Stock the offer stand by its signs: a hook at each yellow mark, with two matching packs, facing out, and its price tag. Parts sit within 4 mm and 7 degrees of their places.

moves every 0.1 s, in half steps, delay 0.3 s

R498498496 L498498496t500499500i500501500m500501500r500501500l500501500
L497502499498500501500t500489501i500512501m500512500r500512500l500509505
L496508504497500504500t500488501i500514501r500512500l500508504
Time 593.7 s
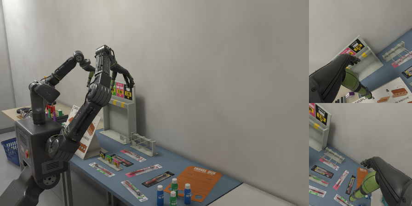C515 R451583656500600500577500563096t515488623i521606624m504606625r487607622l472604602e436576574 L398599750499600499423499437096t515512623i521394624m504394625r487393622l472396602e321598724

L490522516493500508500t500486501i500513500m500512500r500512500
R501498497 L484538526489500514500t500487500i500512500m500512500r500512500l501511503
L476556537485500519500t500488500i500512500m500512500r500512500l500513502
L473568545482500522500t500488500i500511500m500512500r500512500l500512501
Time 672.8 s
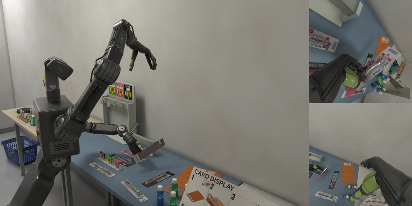C515 R482553624500600500589500545096t515488623i521606624m504606625r487607622l472604602e451545547 L480690674545499411454414478017t516470625i521437626m504439625r488442622l473442609e372659712

L459488565514474466500
L454488568517472467500
L447488572518468469500
L443488574520464472500
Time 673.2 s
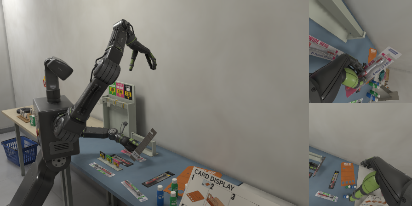C515 R482553624500600500589500545096t515488623i521606624m504606625r487607622l472604602e451545547 L473687689558489419436432463017t516470625i521437626m504439625r488442622l473442609e356665710

L434488578524460477500
L424488581527458478500
L415488584529454481500e446534415
L405490586529450486500
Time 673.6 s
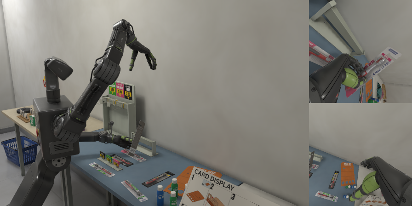C515 R482553624500600500589500545096t515488623i521606624m504606625r487607622l472604602e451545547 L461685706574486434436454438017t516470625i521437626m504439625r488442622l473442609e340671701

L393488590529446490500
L385490592529442495500
L379492593526438498500
L376494592523436502500
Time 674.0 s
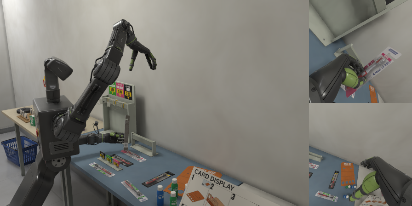C515 R482553624500600500589500545096t515488623i521606624m504606625r487607622l472604602e451545548 L442683726591488461460477412017t516470625i521437626m504439625r488442622l473442609e328678683

L381496596521436505500
L386498602520436508500e556522456
L395496611516434510500
L407494617513434509500
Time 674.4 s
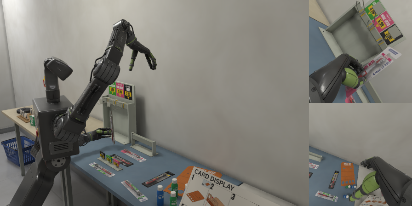C515 R482553624500600500589500545096t515488623i521606624m504606625r487607622l472604602e451545548 L415682749600493505505496400017t516470625i521437626m504439625r488442622l473442609e327683662

L427490617511438508500
L458490611507446505500
L505486598505464502500
L551488579505484497500
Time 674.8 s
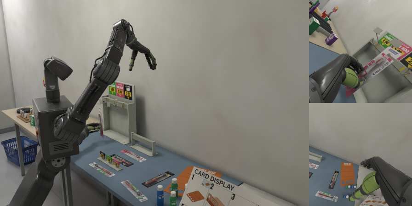C515 R482553624501600500589500545096t515488623i521606624m504606625r487607622l472604602e451545548 L392682775587498550550510414017t516470625i521437626m504439625r488442622l473442609e341688657

L573486569504494496500
L573488555502498495500
L550488537
L528490520
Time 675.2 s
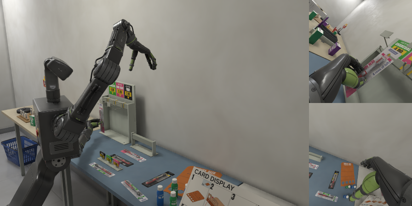C515 R482553624500600500589500545096t515488623i521606624m504606625r487607622l472604602e451545548 L391681794574497567567515427017t516470625i521437626m504439625r488442622l473442609e372685670

L510494506
hold
hold
hold
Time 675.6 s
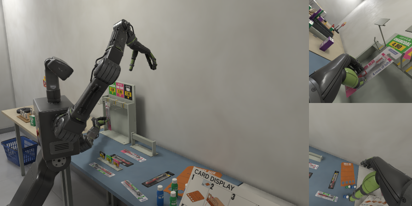C515 R482553624500600500589500545096t515488623i521606624m504606625r487607622l472604602e451545547 L403679804573494568568514428017t516470625i521437626m504439625r488442622l473442609e386677680

hold
hold
L500496496
hold
